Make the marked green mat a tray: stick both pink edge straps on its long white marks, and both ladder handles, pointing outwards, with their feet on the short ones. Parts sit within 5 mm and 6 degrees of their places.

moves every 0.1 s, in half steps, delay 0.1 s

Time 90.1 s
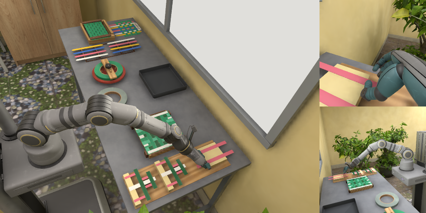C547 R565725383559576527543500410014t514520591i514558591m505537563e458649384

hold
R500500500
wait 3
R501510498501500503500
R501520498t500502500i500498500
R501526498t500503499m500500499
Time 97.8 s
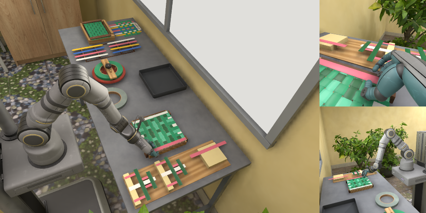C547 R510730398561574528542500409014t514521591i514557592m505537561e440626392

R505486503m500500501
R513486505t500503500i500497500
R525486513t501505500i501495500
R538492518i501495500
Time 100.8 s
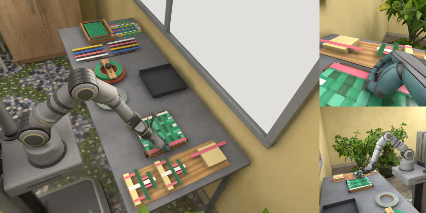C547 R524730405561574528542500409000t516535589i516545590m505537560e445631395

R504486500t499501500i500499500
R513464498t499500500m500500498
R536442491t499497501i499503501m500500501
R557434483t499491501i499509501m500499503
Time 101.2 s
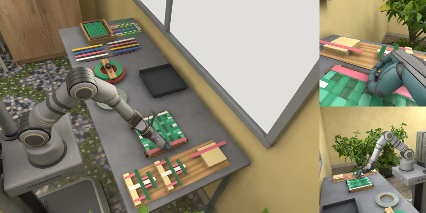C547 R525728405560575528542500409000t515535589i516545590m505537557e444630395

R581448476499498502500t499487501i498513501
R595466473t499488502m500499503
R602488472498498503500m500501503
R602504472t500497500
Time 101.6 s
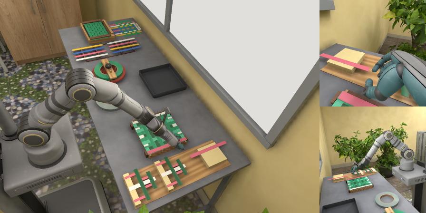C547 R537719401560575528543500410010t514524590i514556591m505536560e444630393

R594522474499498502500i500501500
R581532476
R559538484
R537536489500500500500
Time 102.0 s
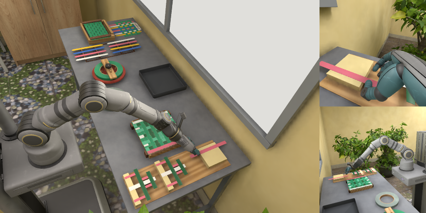C547 R556722396558576528544500410014t514521590i514558591m505537562e453640391

R516526496
hold
hold
hold
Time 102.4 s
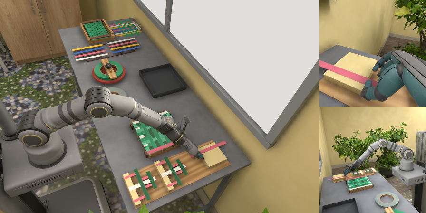C547 R559726395558576528544500410014t514521590i514558591m505537562e456646390

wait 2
R500508500
R500518500t500502500i500498500
R500524500m500500499
R500522500m499500500
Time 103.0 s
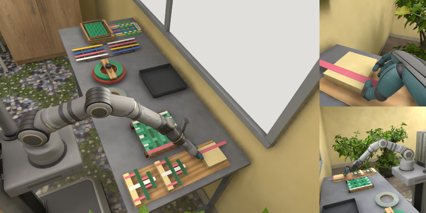C547 R559728395558576528544500410014t514521590i514558591m505537562e457647391

R501514498i500499499
R501510498i500500501
Ri500500501
R500502500
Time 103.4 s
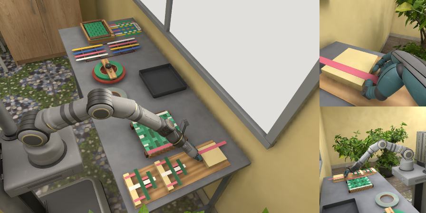C547 R559731395558576528544500410011t514523590i514556591m505537562e458649391

hold
Rt501504500i501494499m501500500
hold
hold
Rt500502500i500495500
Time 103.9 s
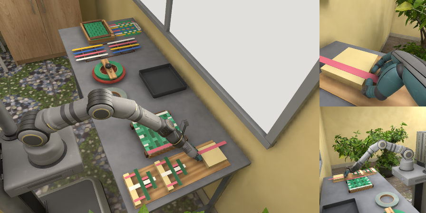C547 R559731395558576528544500410007t515525590i515553592m505537562e458649391

Rt499497500i500495500
Rt500498500i500499500
R500500500499500502500t500501499i500499499
Rt501505498i501497498m500500497
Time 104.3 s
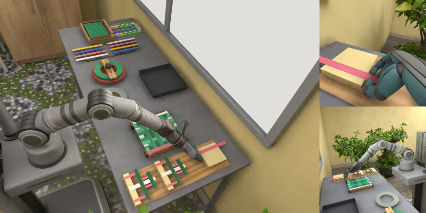C547 R559731395558576528544500410006t514524591i515549592m506537562e458649391

R500498500i501496498
R500496500t500506498i501494497
R500490500t500505498i501495498m500500497
R500486500t500503499i500497499
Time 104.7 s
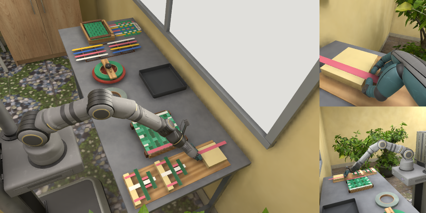C547 R559731395558577528544500410005t515525590i515550592m506537559e458649391

R500482500m500500497
R500478500t500502499
R500472500
R500470500
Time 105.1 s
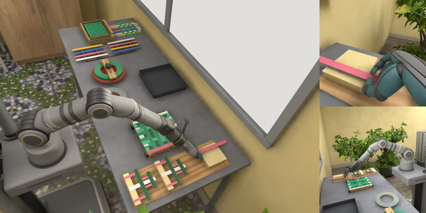C547 R559728396558577528544500410005t515525591i515550592m506537556e457647391

R500476500
R500486500
hold
R501498498
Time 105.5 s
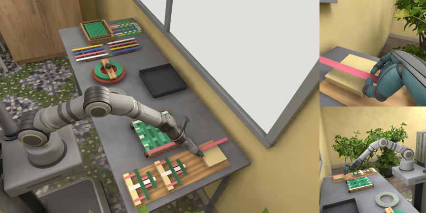C547 R559724396558577528544500410005t515525591i515550592m506537556e456645390

hold
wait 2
R478496513
R456492527
R428488548
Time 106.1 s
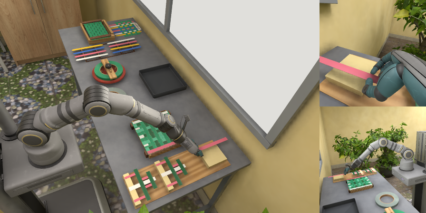C547 R557724397558577528544500410005t515525591i515550592m506537556e456644390

R413488557t500503499m500500501
R401488565
R400488564
R399490565t501504498i501496498m500500499
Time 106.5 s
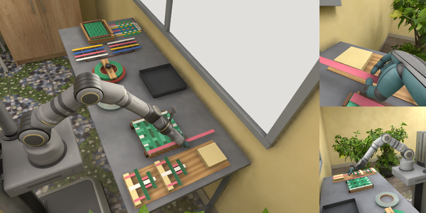C547 R542721407558577528544500410005t514525591i515550592m506537557e449635395

R399492565t501505498m500500498
R399496565i501495498
R399498565498500499500t500506497i501494497m500500498
R399500565m500501498
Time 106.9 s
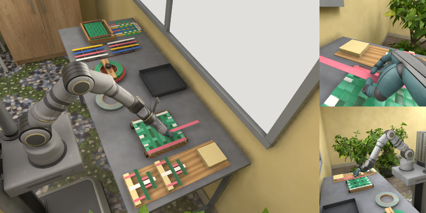C547 R524720418558577528544500410005t515525591i515550592m506537555e441628399

R399502565
R399504565
R401510565
R408518562
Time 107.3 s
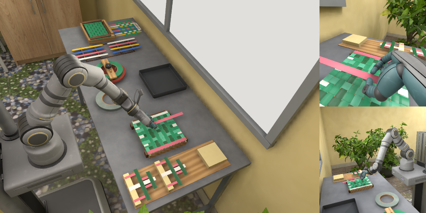C547 R505720430558576527544499410006t515525591i515550592m506538553e434625403

R417528553
R439534540t501504499i501496498
R462534524t500502499i500497499m500500501e513522522
R484524511m500499502
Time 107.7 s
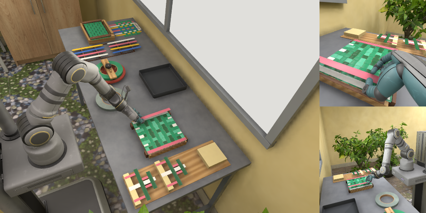C547 R491725439558576527544499410006t515525591i515550592m506538553e432626409

hold
R500502500m500499502
hold
hold
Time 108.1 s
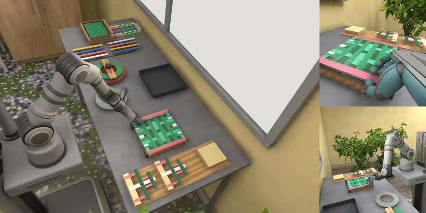C547 R490727440558576527544499410005t515525591i515550592m506537555e434628410

R502506497497502501500
R500510496496502500500
R500512496496502500500
R499508497i500498498m500500501
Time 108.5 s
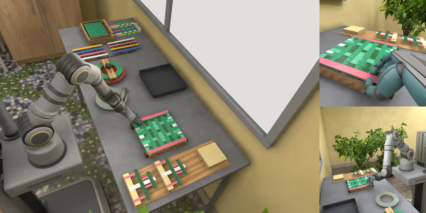C547 R490729440559577525543497410005t515525591i515550592m506536556e434629411

R501506498t500501500i500499500m500500501
Rt500499500i500501500m500500499
Rt500498500m500500499
Rt500497500i500502500
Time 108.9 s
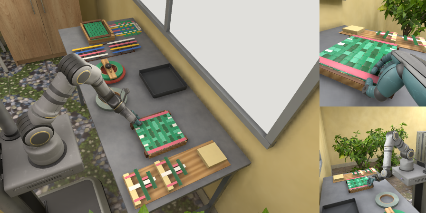C547 R490730439559577525543497410006t515525591i515550592m506536556e435630412

Rt500497500i500503500
Rt499494500i499508500m500500501
Rt499493500i499508499m500500504
Rt499495500m500500505
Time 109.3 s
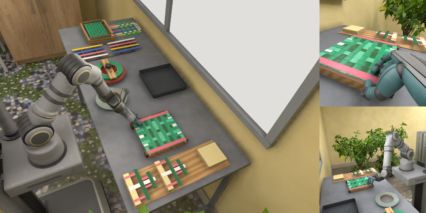C547 R490730439559577525543497410013t514520590i515555592m506536556e435630412

Rt500501500m500500505
R500498500
R500494500
R500490500
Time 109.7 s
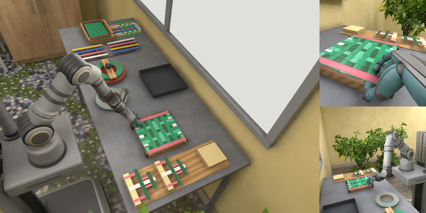C547 R490730439559577525543497410016t514519591i514559591m506536562e435630412

R506486501
R514486504t500503500i500497500
R526488511t501505500i501495500
R538492518
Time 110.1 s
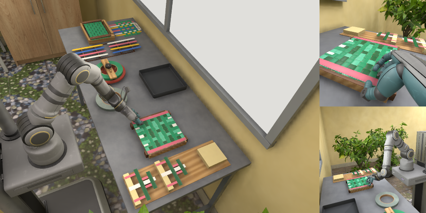C547 R491728440559577525543497410014t514521590i514558591m506536562e434629411

R547496523i500495500
R550500525i500495500
R549502524t500501500i500495500
R542506520t500502500i501495500
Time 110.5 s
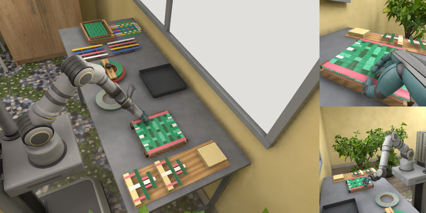C547 R499727444559577525543497410007t515525591i515552591m506536562e437631412

R527504514t500503500i501495500
R513502505t500503500
Rt500503500i500498500
Rt500503500
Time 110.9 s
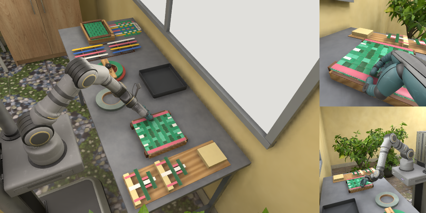C547 R504728447559577525543497410001t515528591i516547592m506536562e439635413

Rt500504500
Rt500501499i500498499
Rt500503498i501496498m500500498
Rt500500499i500499500m500500501
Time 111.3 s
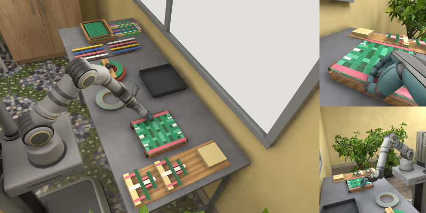C547 R504728447559577525543497410000t515531590i516546591m506536562e439635413

Rt500502499i500499499m499500500
Rt499501501i499503501m499500502
R501504498t500501501
R501510498t500500501
R501512498
R501512498
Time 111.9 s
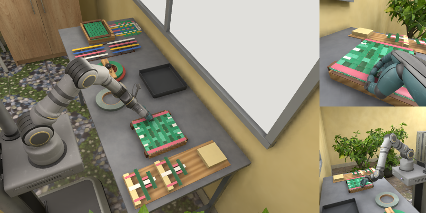C547 R504729446559577525543497410000t515532590i516547591m505536563e439635414

R501510498
R501508498
R501508498
Rt499499501
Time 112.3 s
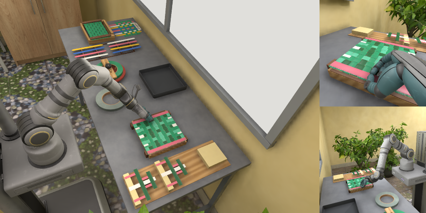C547 R504730446559577525543497410000t516533590i516547591m505536563e440636414

Rt498499501i500500501
hold
Rt499501500i500498500m500500499
R501502498t499504498i500496498m500500497
R502480492
R506454482t499503499
R512426456t500498500i500502500
R521420429501500498500t500491503i499509501m500500501
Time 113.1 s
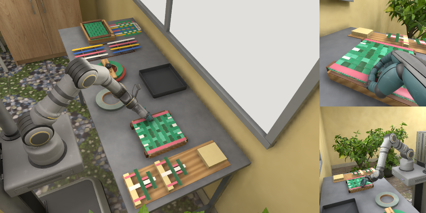C547 R504727445559577525543497410000t515535589i516544590m505536560e439634412

R529430401t499487501i498513501m500500502
R532448387503500499500t499488501i498512501
R533466378
R535478374503500499500
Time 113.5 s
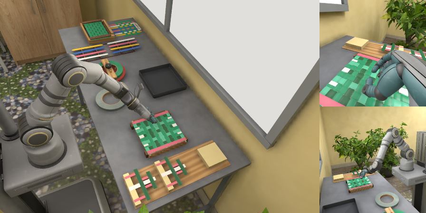C547 R508715431559576526543497410010t514524590i514556591m505536561e433623402

R536490373
R536498373503500499500
R533508373
R533514373503500499500
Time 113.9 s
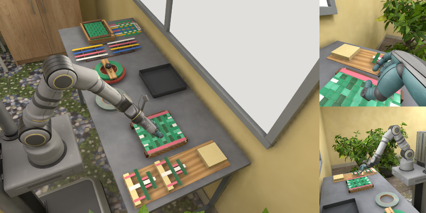C547 R514712408559576527543498410014t514521590i514559591m505536562e430619393

R532524375501500498500
R533530378
R531540388501500498500
R528548402503500499500
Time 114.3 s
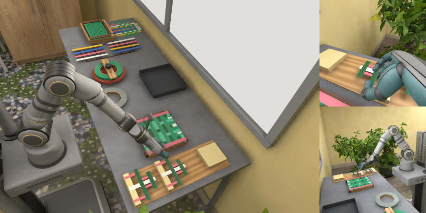C547 R520715386560575528543499410014t514521590i514559591m505536562e433620387

R520552431
R512546456
R507530481
hold
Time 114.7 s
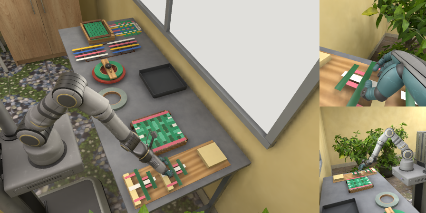C547 R524724372560575529543500410014t514521590i514559591m505536562e440625381

hold
hold
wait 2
R500510500
R498518499501498498500t500502500i500498500
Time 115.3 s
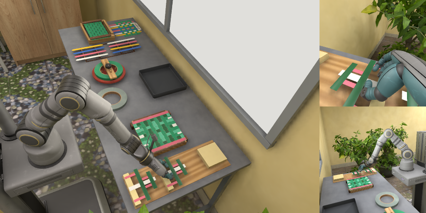C547 R525726371560575529543500410014t514521590i514559591m505536562e442626380

R498524499i500498499
R500522500i500498500
R500518500t500502500i500498500
R500512500t500501500i500499500
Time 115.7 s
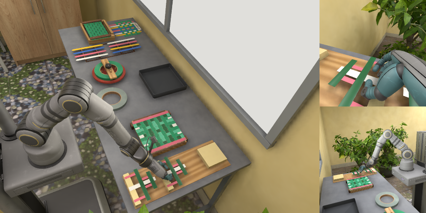C547 R524729371560574530544500410012t514522590i514557591m505536562e444629379

R500506500t500501499i500498499
Rt500499500i500501500
hold
Rt500502501i500498501
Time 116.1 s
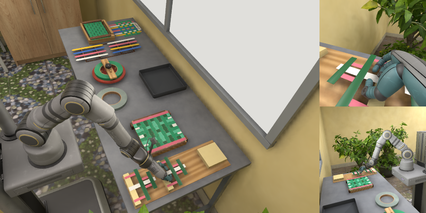C547 R524731371560574530544500410011t514523590i514557591m505536562e445630379

Rt500504500i500496500
Ri500495500
Rt501503500i501495500
Rt500502500i500495500m500500501
Rt500497500i501495500
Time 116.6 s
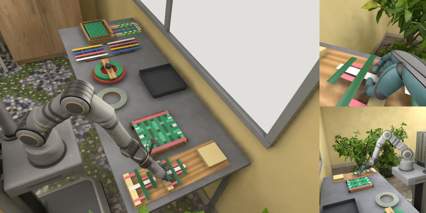C547 R524731371560574530544500410006t514526590i515552592m505536562e445630379

Rt500498500i500499500
Rt500501498i500497498m500501499
Rt501505498i501495497m500500497
Rt500507497i501494496
Rt500505498i501495497m500500497
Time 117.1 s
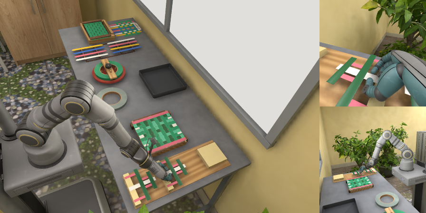C547 R524731371560574530544500410005t514525590i515550592m505537561e445630379

Rt500502499i500497498m500500497
hold
R500496500m500500497
R500494500
R500488500m500501498
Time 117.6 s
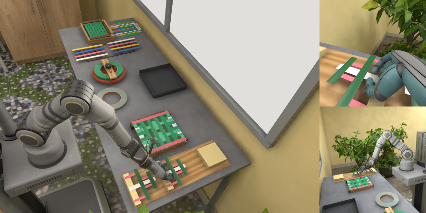C547 R524731371560574530544500410005t514526590i515551592m505536556e445630379

R500482500i501496498
R500476500t501503499m500501499
R500476500t501504499i501496499m500500498
R500472500t500501502i500500502m500499508
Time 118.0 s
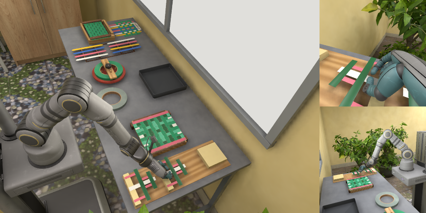C547 R524728371560574530544500410002t515528589i516547590m505537555e443628379

R500472500t500503502i500497502m500499508
R500480500t500503501i500497501
Rt500505500i500496500
Rt500505500
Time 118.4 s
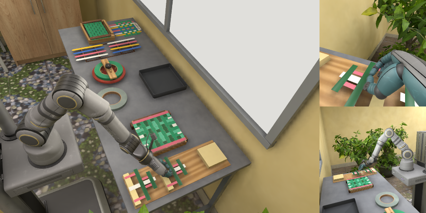C547 R524724371560574530544500410000t515531591i516544592m505536562e440625380

hold
Rt500502500
R500502500t500500499i500501500
R500508500t499494501i499506500
R502512501499502502500t499489500i498512500
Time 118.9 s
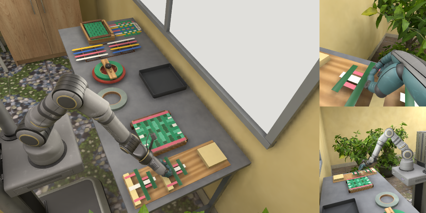C547 R524724371560574530544500410000t515534591i516544592m505536562e440625380

R503514499t499488500i498513500
R503512499t500491499i499510499
hold
R500502500
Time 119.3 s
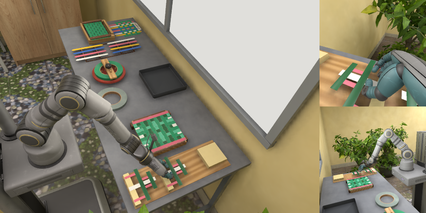C547 R524726371560575529543500410012t514522591i514557592m505536562e442626380

hold
hold
hold
R501508498
R501518498t500502500i500498500
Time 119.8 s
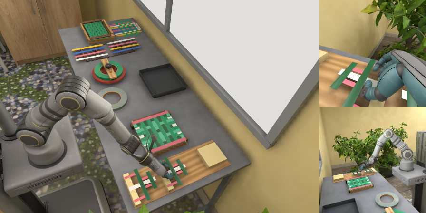C547 R524726371560575529543500410014t514520590i514559591m505536562e442627380

R501524498
R500522500
R500516500i500499500
R500512500t500504499i500496499m500500498
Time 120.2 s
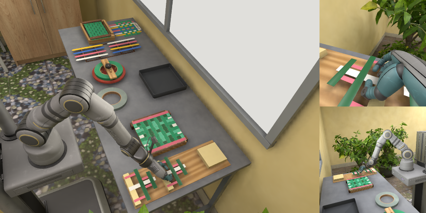C547 R524730371560575529543500410012t514522590i514557591m505536562e444629380

Rt500500499i500499500m500501500
Rt500499500m500500501
Rm500500501
Rt500503501i500496501
hold
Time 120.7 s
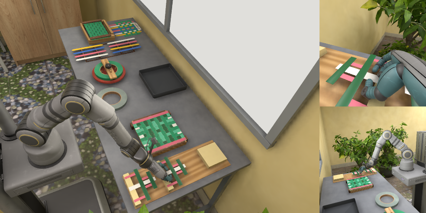C547 R524731371560574529543500410011t514523590i514556591m505537562e445630379

Rt501504500i501495500
Rt501500500i501494500
Rt500498500i501494500
Ri500499500
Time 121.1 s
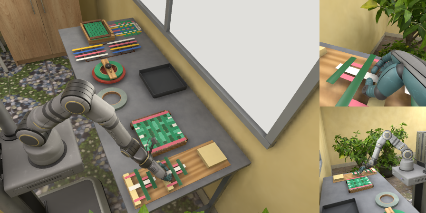C547 R524731371560575529543500410006t515525591i515551592m505536562e445630379

Rt500502498i500499498
Rt500504498i500497497m500500498
R501498503m500500497
R500496500t500504499i501496498
R500492500t500502500i501496499m500500497
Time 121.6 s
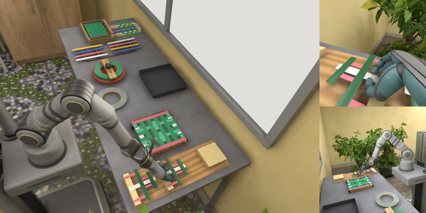C547 R524731371560575529543500410005t515525590i515550592m505537560e445630379

R500486500i501496498m500500497
R502480501t501503499i501495498
R502474501t501505498m500500497
R500472500t501505498i501496499
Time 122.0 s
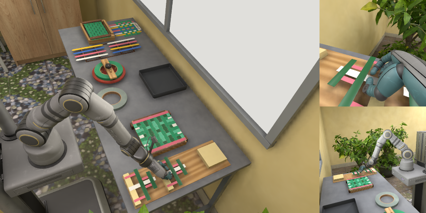C547 R524729371560574529543500410002t515527590i516546590m505537557e444628380

R500470500t500501501i500500502m500500506
R500476500t500503502i500498502
R500486500i499498501
Rt500504500
